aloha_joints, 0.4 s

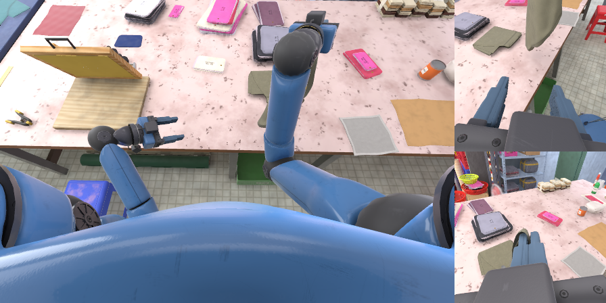R joints -16 28 135 -46 -95 -2, 579 -241 675, 81 -52 -28, -47 -85 24, 3. L joints 28 -5 126 66 -103 -76, 435 181 407, 43 -78 -45, -91 -37 -21, 60. Torso joints 830. Base. Head 0 66. Camera 89 1 984, 41 0 -91, 0 -100 0
[0.493, -0.094, 2.192, 1.155, -1.798, -1.334, 0.63, -0.276, 0.495, 2.354, -0.810, -1.653, -0.035, 0.04, 0.830, 0.000, 0.000, 0.000, 0.001, 1.152]

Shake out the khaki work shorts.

[0.491, -0.094, 2.192, 1.154, -1.797, -1.333, 0.63, -0.276, 0.494, 2.354, -0.812, -1.650, -0.033, 0.02, 0.830, -0.041, 0.076, 0.001, 0.001, 1.152]
